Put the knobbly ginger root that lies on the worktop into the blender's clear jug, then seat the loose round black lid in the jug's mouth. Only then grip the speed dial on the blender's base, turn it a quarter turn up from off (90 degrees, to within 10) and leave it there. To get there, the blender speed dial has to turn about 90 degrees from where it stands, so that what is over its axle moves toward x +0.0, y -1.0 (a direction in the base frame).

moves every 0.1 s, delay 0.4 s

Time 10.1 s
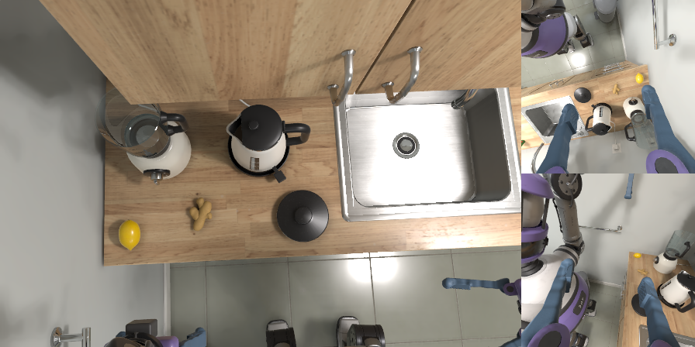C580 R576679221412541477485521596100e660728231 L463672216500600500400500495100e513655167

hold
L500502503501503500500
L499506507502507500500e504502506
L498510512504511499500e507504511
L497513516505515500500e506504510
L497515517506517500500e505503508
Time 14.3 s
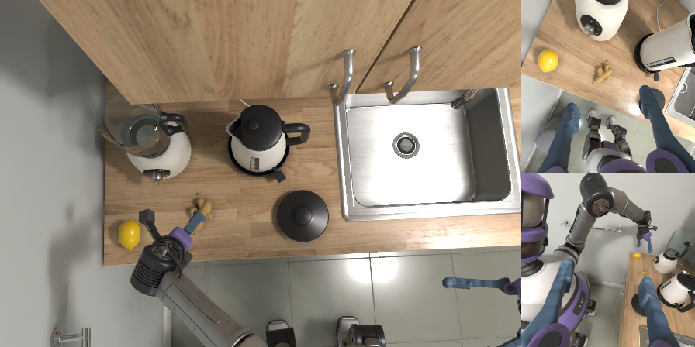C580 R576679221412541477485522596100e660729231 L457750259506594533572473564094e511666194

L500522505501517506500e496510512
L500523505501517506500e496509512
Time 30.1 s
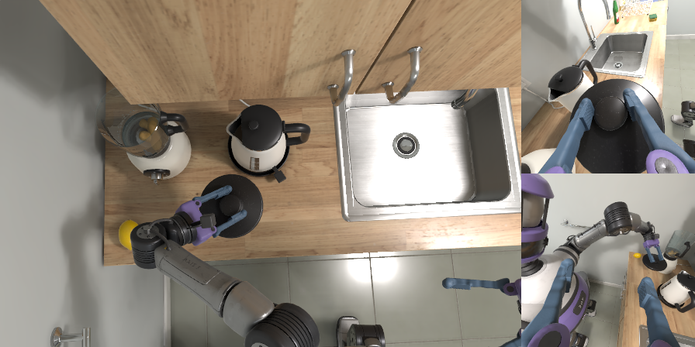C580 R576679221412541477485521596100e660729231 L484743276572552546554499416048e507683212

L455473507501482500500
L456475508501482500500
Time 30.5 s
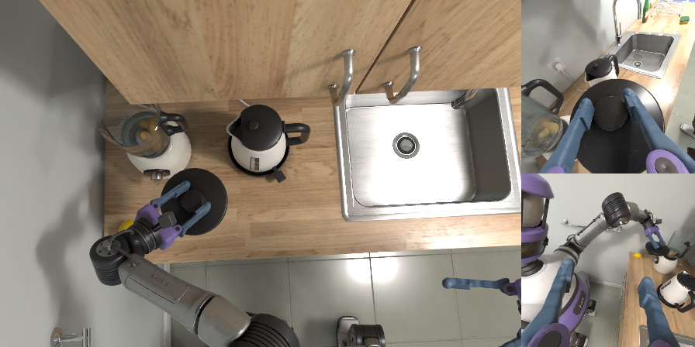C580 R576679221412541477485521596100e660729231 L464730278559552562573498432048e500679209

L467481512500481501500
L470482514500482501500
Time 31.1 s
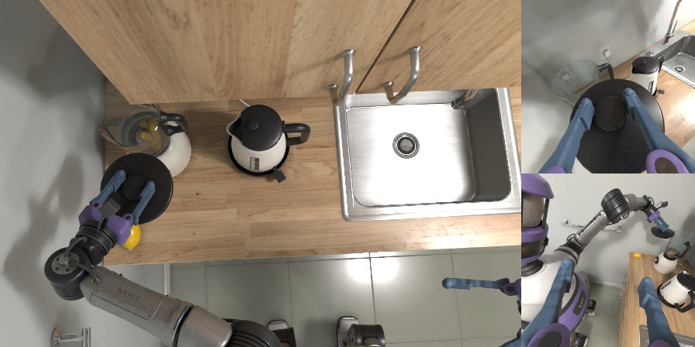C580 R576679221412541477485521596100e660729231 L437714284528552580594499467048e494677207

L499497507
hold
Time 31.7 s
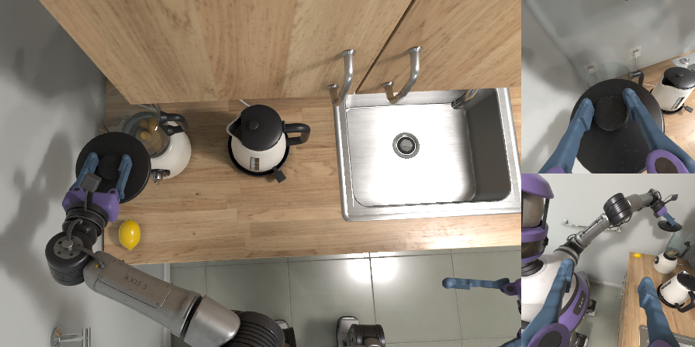C580 R576679221412541477485522596100e660728231 L428708293506553585600500493048e496680210

L502504532500499500500
L502504537
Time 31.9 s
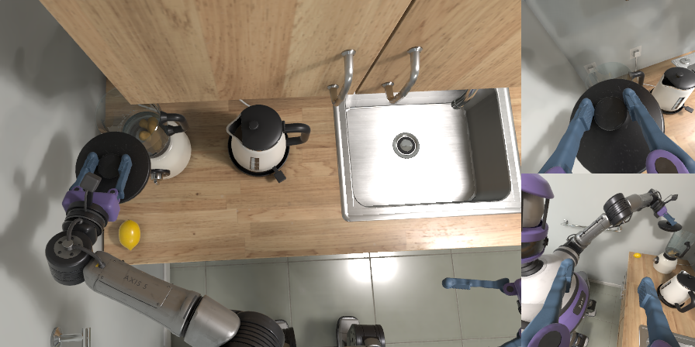C580 R576679221412541477485521596100e660728231 L427708293506553585600500493048e496680210

L502504538
L502503538
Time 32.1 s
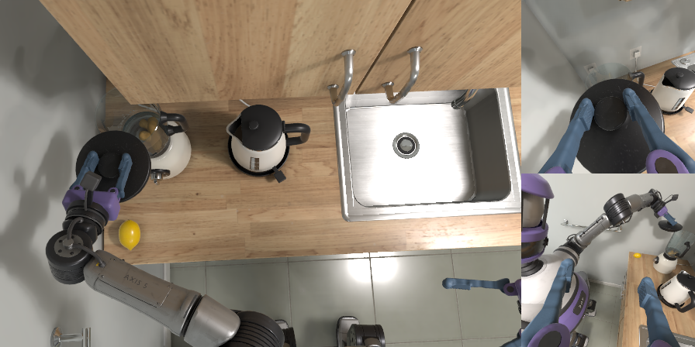C580 R576679221412541477485521596100e660728231 L428708295506553585600500493048e495681211

L502504535
L502505530
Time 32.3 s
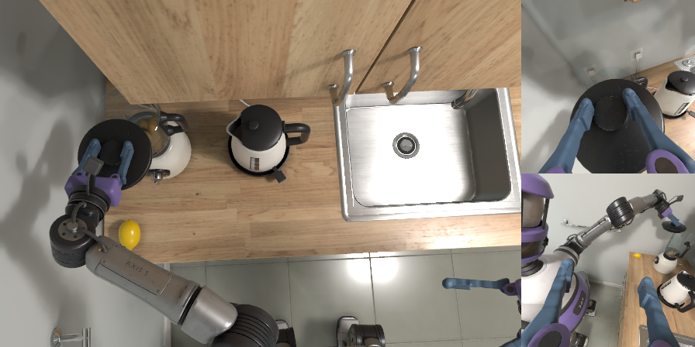C580 R576679221412541477485521596100e660728231 L428709302506553584600500493048e493684213

L501508519501499500500
L500511507
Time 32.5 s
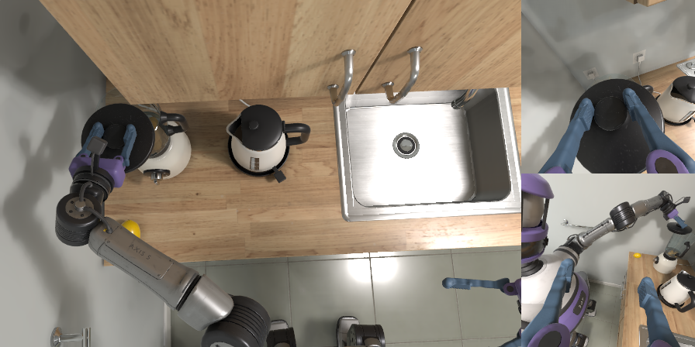C580 R576679221412541477485521596100e660728231 L429709308506553584600500493048e489688216

L501511501
L500510500
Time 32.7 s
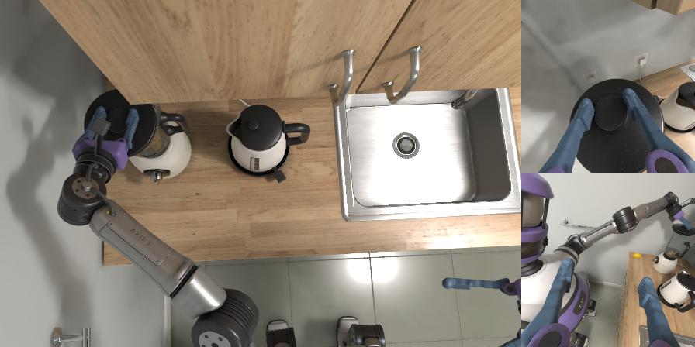C580 R576679221412541477485521596100e660728231 L429711318506553584600500493048e484693218

L499509500
L499508500
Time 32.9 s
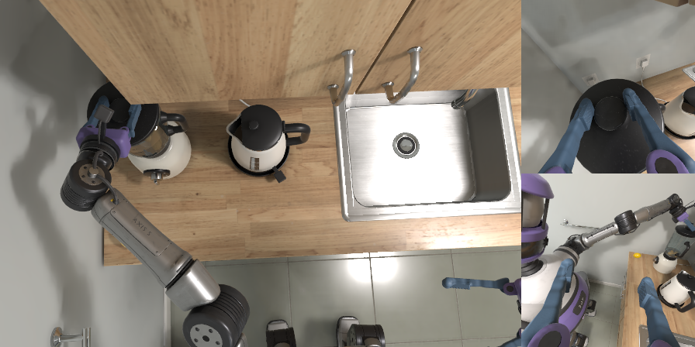C580 R576679221412541477485522596100e660728231 L429712323505553585600500494048e481697219

L500506499
hold
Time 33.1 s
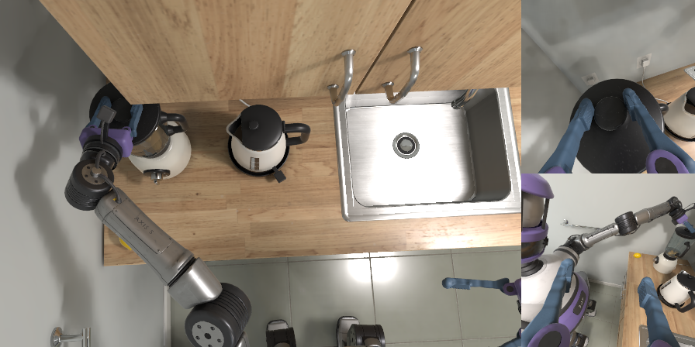C580 R576679221412541477485521596100e660728231 L430715324505553585600500494048e482698220

hold
hold
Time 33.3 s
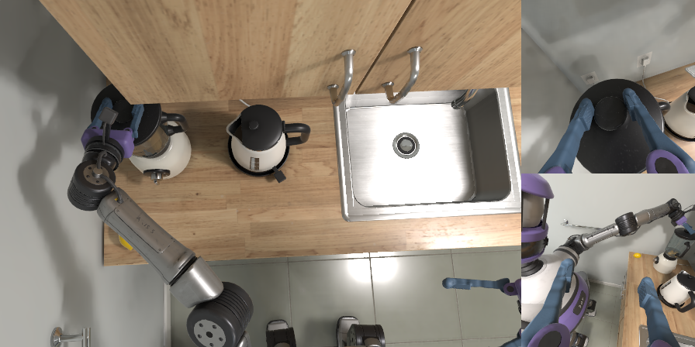C580 R576679221412541477485521596100e660728231 L430717324505553585600500494048e483698220

L499509501
L500512502
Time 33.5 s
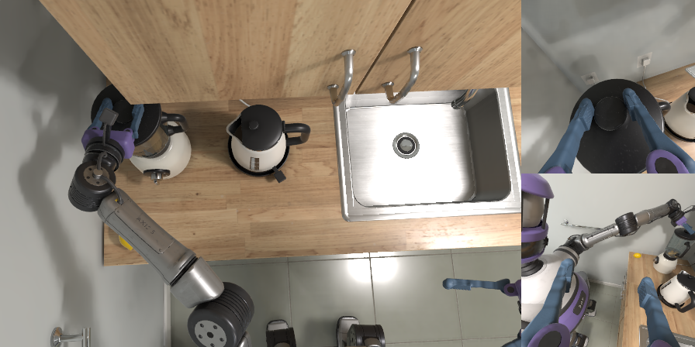C580 R576679221412541477485521596100e660728231 L430717324505552585600500494048e483698220

L500515503
L500517504
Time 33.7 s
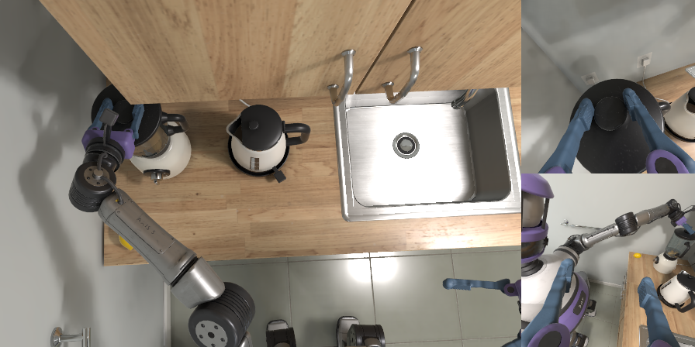C580 R576679221412541477485521596100e660729231 L430717323505552585600500494048e483698220

hold
L500513503
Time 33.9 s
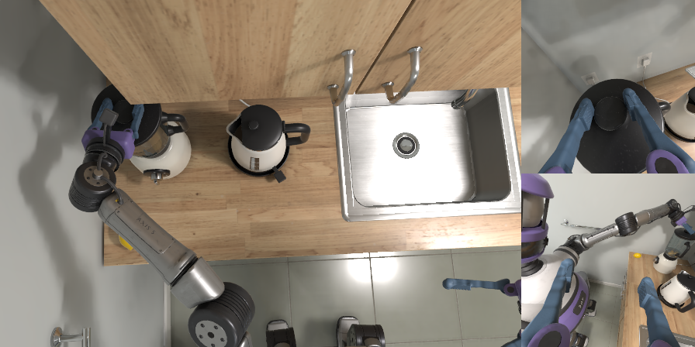C580 R576679221412541477485521596100e660729231 L430717324505552585600500494048e483698220

hold
hold
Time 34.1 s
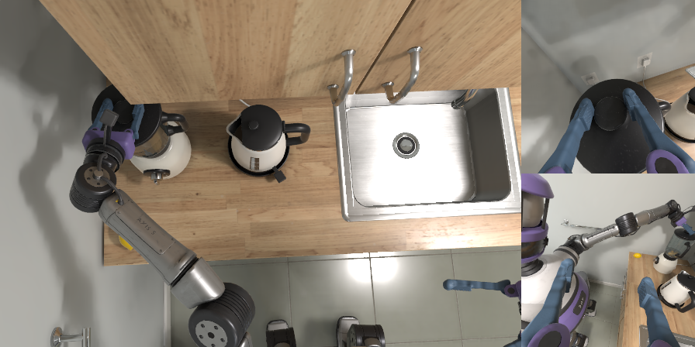C580 R576678221412541477485521597100e660729231 L430717324505551586600500494048e483698221

L500509502
L500506501
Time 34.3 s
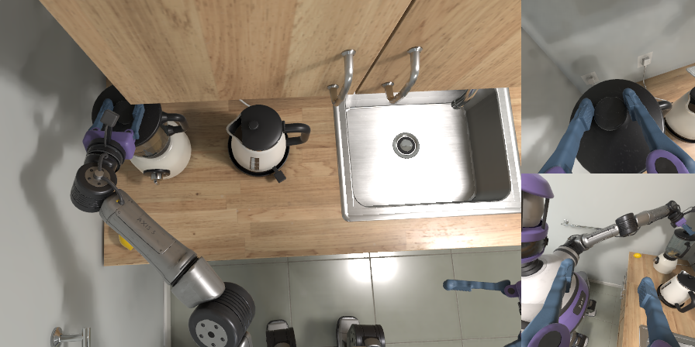C580 R576678220412541477485521597100e660729231 L430718324505551586600500494048e483699221

L500502501
L500499500
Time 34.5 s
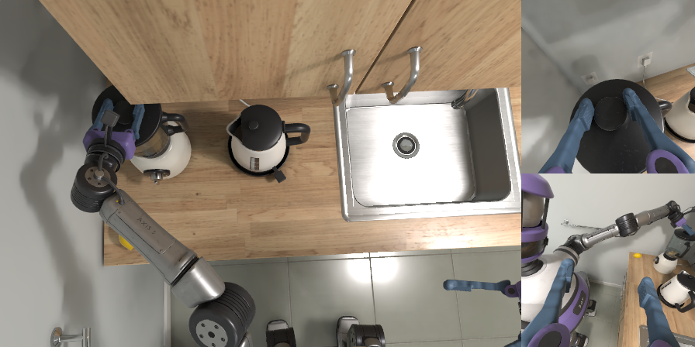C580 R576678220412541477485521597100e660729231 L430718324505551586600500494048e483699221

hold
hold
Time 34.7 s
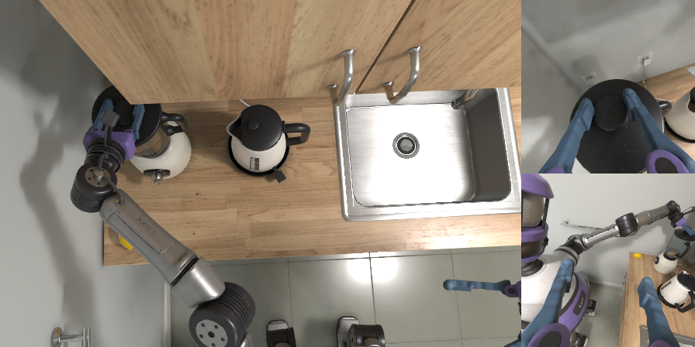C580 R576679221412541477485521597100e660729231 L430718324505551586600500494048e483699221

hold
L501499499500500500518
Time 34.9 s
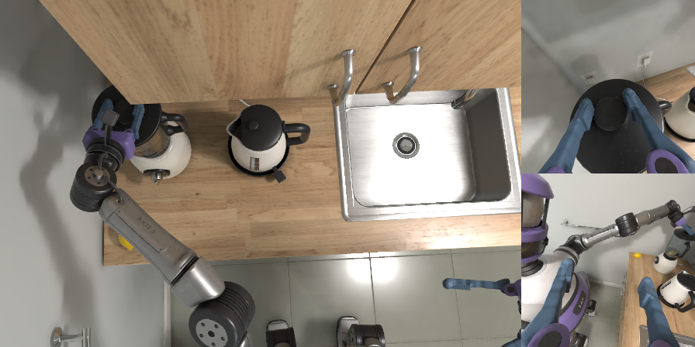C580 R576679221412541477485521596100e660729231 L430718324505552585600500494048e483698221

hold
hold
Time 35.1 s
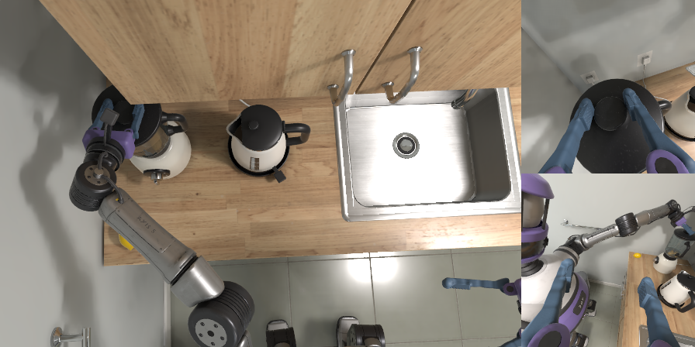C580 R576679221412541477485522596100e660728231 L430718324505553585600500494048e483698221

L500500500
hold
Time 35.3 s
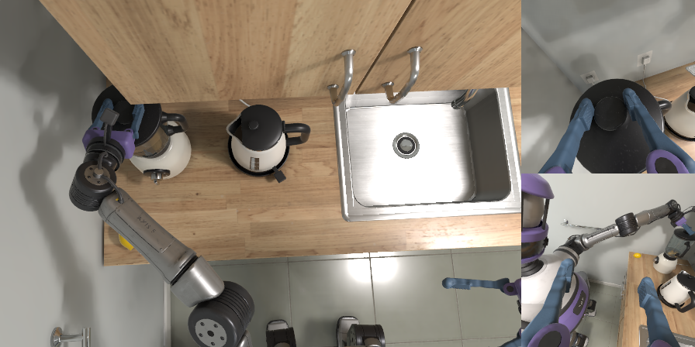C580 R576679221412541477485522596100e660728231 L430718324505553585600500494048e483698221

hold
L500497495500500499500
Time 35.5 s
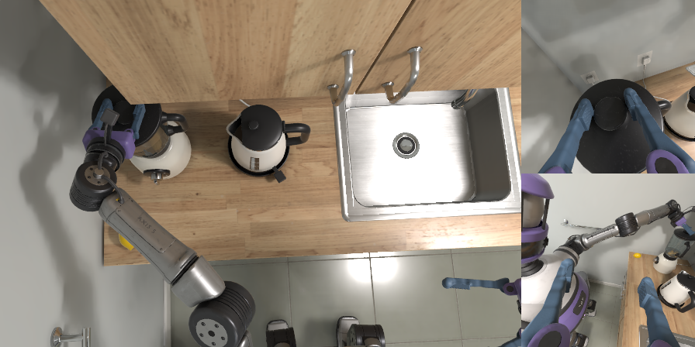C580 R576679221412541477485522596100e659728231 L430718324505553585600500494060e484698221

L499490485501499498500e508484493
L499485474502497495500
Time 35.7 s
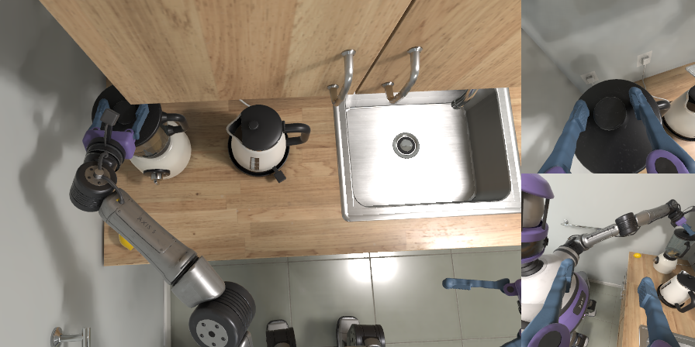C580 R576679221412541477485521596100e660728231 L430718324505553585600500494066e484698221

L500485464503495492500
L500491458503494489500
